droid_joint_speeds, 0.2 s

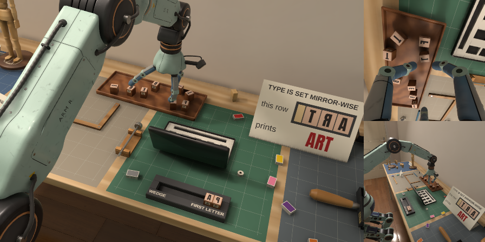R joints -5 40 66 -1 63 -166, 599 56 61, 0 1 -100, -99 15 0, 95, tips 0 -26 146, 23 13 147, -98 56 127. Torso joints 146. Base. Camera -178 -365 694, 69 32 -64, 48 -88 7

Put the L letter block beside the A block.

[0.06, 0.06, 0.05, -0.01, -0.15, -0.01, 0.34, 0.000, 0.000, 0.000, 0.000, 0.000, 0.000, 0.000, 0.000, 0.000, 0.000, 0.000, 0.000, 0.00]
